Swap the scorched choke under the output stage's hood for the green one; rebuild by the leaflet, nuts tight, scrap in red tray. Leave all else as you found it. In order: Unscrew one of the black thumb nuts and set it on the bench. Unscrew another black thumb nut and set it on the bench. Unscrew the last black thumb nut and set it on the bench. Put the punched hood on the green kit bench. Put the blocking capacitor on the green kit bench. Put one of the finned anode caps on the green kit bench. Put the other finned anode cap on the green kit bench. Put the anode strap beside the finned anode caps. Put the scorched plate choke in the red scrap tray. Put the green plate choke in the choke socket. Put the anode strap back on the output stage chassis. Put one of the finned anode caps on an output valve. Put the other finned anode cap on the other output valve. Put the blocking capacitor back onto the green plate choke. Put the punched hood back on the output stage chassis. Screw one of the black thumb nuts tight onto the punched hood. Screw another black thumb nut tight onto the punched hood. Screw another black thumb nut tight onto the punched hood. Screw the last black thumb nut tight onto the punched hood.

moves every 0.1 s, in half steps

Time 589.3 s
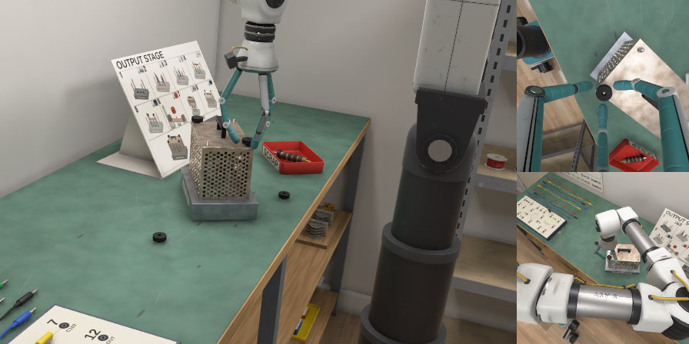C521 R502593547500600500453500588038t500474700i522513700m478513699e564499606

R503498497502362499500
R503498497502362499500t500502500i499499500m501500500e500484503
R502496496500360500500t500507498i492495498m508496498
R500496497500360500500t500503500i498499500m502499500
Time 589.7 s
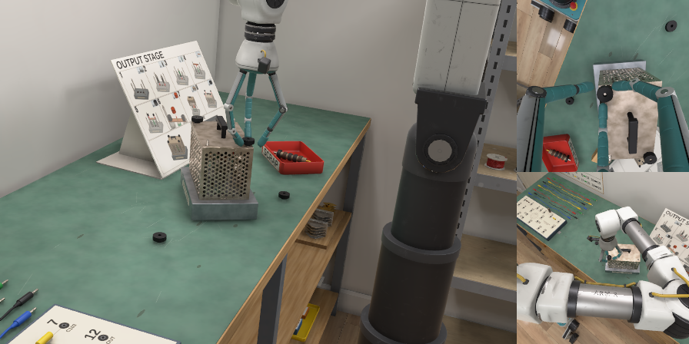C521 R502593547500600500404500527030t500479699i518510699m482511699e563497606

R500498497500360500500t500505499i495497499m505497499
R503498497500384500500t500509498i489494497m510494497
R502498496500426500500t500517495i480488493m520488493
Rt500518494i477487491m523487491
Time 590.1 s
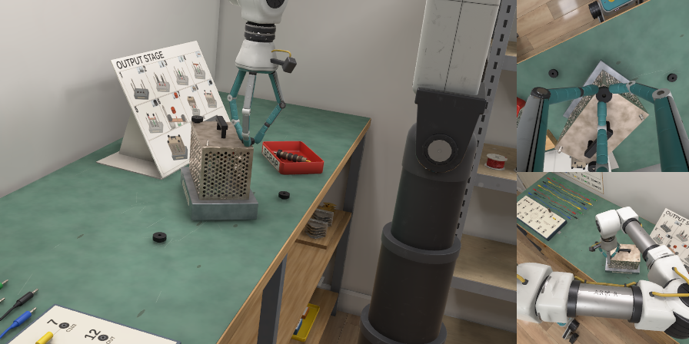C521 R502593547500600500406500467019t500486697i514509698m484507698e563496606

Ri478486490m524489490
hold
hold
R502496496502544499500i479485490m525491490
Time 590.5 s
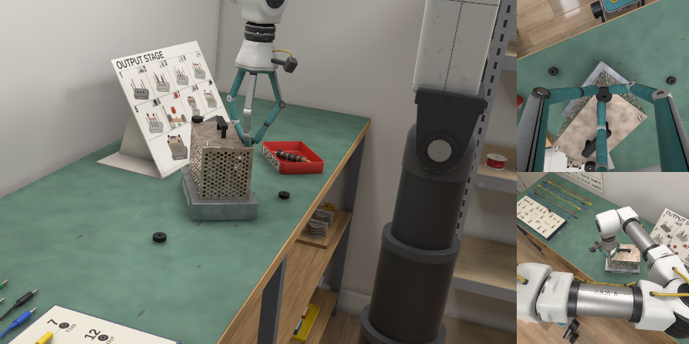C521 R502593547500600500406500466019t500486697i513509698m484506698e563496606

R502496496500590500500m525492491
R502498496500626500500e508504501
R502498496500636500500
R502498496500638500500i476488490m522488491
